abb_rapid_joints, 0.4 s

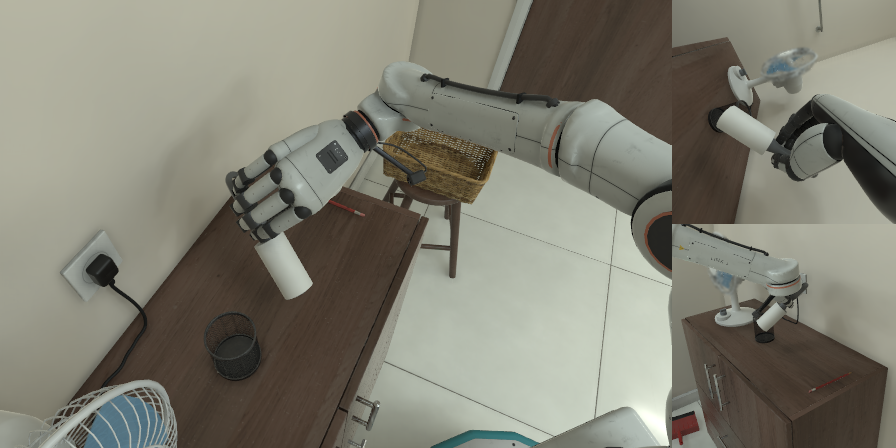R joints -14 29 84 -81 -96 59, 604 390 207, 25 63 -73, -66 67 35, 16, tips 22 47 176, 30 85 178, 6 84 178, -17 84 173, -39 82 155. Torso joints 460. Camera 149 459 797, 56 -24 -80, -35 -93 3
MoveAbsJ [-14.1,29.2,83.8,-80.8,-95.9,59.2], vmax, fine, tool0;
g_MoveTo 16.4;
Set_thumb [22.5,46.7,175.9];
Set_index [29.6,84.9,178.5];
Set_middle [5.7,84.0,178.2];
Set_ring [-17.4,83.6,172.9];
Set_little [-39.2,81.5,155.3];
Set_torso [460.3];

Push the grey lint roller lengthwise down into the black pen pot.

MoveAbsJ [-15.6,16.6,99.6,-72.1,-100.7,30.4], vmax, fine, tool0;
g_MoveTo 1.4;
Set_thumb [22.6,73.9,166.8];
Set_index [28.7,66.9,172.2];
Set_middle [6.5,75.2,174.8];
Set_ring [-17.0,79.6,171.6];
Set_little [-39.1,81.5,155.3];
